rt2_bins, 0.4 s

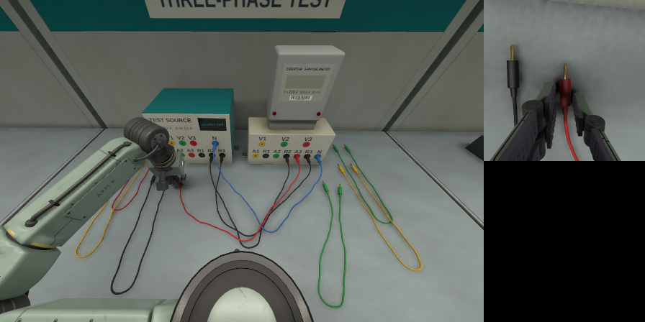R 586 220 22, 21 2 -98, 7 -100 -1, 19. Base. Head 0 46. Camera 236 0 487, 70 0 -72, 0 -100 0

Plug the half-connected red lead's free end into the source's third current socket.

0 128 128 128 128 128 128 255 128 128 128 128 128
